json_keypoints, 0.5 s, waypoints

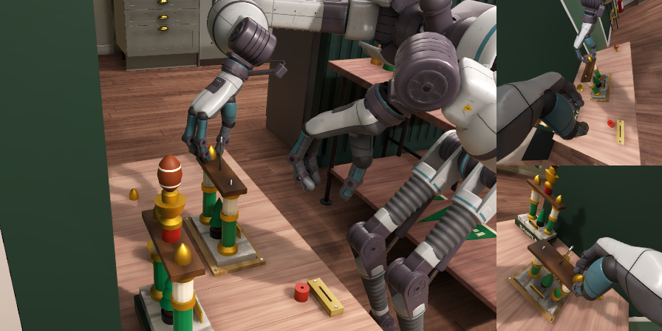R 734 24 212, 0 0 -100, 97 25 0, 20, tips 21 40 153, 34 81 155, 9 79 155. L 656 361 295, 0 0 -100, -57 82 0, 39, tips 22 -28 153, 33 -87 154, 9 -88 154. Base. Camera 1096 944 698, -39 -79 -47, -91 41 6
{"right": {"points": [734.2, 23.3, 332.3, 714.6, 18.6, 212.3, 753.3, 28.5, 212.2], "thumb": [21.3, 39.6, 153.3], "index": [33.7, 80.5, 154.6], "middle": [8.9, 79.2, 154.7]}, "left": {"points": [656.7, 361.3, 415.5, 639.2, 385.3, 295.5, 673.2, 336.6, 295.5], "thumb": [21.8, -27.8, 153.4], "index": [33.4, -87.3, 154.5], "middle": [9.3, -87.9, 154.3]}, "base": [0.0, 0.0, 0.000]}

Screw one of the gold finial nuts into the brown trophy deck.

{"right": {"points": [734.5, 23.2, 331.0, 724.7, 21.1, 211.0, 744.5, 26.0, 211.0], "thumb": [25.5, 76.8, 136.9], "index": [30.8, 61.2, 148.3], "middle": [7.9, 59.4, 146.3]}, "left": {"points": [657.1, 361.6, 415.1, 639.5, 385.5, 295.1, 673.5, 336.9, 295.1], "thumb": [21.7, -27.7, 153.4], "middle": [9.2, -87.5, 154.2]}, "base": [0.2, 0.0, 0.000]}
